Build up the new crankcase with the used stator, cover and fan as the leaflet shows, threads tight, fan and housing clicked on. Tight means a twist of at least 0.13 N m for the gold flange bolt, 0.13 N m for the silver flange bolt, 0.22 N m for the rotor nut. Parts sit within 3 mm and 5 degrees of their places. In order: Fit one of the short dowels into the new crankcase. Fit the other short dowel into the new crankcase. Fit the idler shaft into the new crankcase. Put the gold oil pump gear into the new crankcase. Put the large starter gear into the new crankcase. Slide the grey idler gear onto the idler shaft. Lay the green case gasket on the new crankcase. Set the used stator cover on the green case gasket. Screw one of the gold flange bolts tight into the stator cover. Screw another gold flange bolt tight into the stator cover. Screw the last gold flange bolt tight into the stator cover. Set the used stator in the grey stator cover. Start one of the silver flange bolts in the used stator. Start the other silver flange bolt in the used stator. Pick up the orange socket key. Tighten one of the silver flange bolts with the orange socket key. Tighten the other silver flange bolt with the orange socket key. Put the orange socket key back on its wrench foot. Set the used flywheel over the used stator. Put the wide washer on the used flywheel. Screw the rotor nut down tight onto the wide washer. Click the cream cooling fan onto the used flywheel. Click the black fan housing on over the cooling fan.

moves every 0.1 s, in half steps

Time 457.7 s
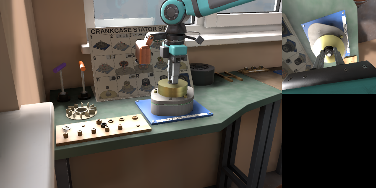C521 R528571465500600500525500403037

hold
hold
R502496498
R502484498
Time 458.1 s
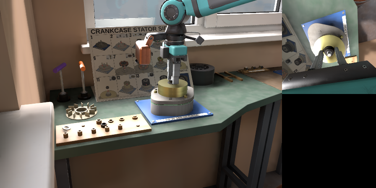C521 R528571465500600500525500403038

R500468498500504500500
R497448496500522502500
R489436492499544504497
R468426479499570506500
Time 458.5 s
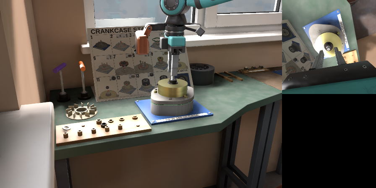C521 R527562465499600500508500400035

R444426464497588509500
R419438450495600509500
R403456438494606511500
R390476432492612511500
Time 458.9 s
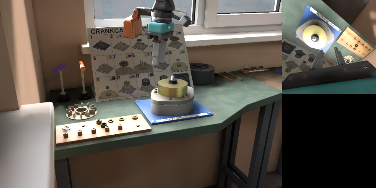C521 R512552456493600500449496414035

R385488429490614512500
R383502429486616512500
R381510430484616513500
R382520434482616511500
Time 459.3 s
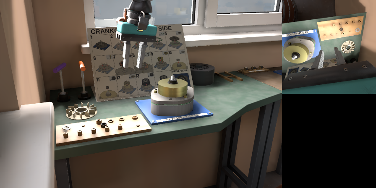C521 R491552444485599499406486470035

R383530438480616511500
R386544443478616512500
R388554447476616512500
R393566452471614511500
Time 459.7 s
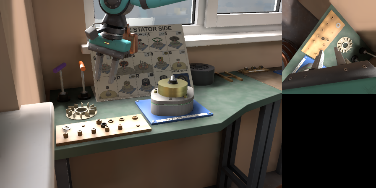C521 R470561434478598499411481542035

R396574458469614511500
R401582461469612511500
R405584464469610511500
R423578472471596509500
